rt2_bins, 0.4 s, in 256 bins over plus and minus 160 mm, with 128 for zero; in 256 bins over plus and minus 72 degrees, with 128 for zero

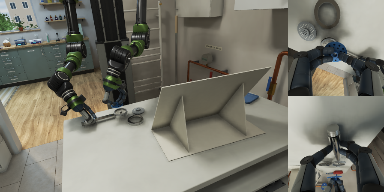R 541 -186 23, -6 47 -88, -99 -14 -1, 15, tips 0 -17 145, 12 17 146, -12 14 145. L 543 -61 79, -2 4 -100, 51 -86 -4, 9, tips 0 13 129, 12 -13 131, -12 -13 131. Base. Camera 1327 -82 480, -89 18 -43, 23 97 -8

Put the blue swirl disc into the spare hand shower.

0 128 128 128 128 128 128 254 128 123 131 128 132 130 128 132 130 121 132 128 128 128 128 242 128 128 128 128 128 128 128 128 128 128 128 128
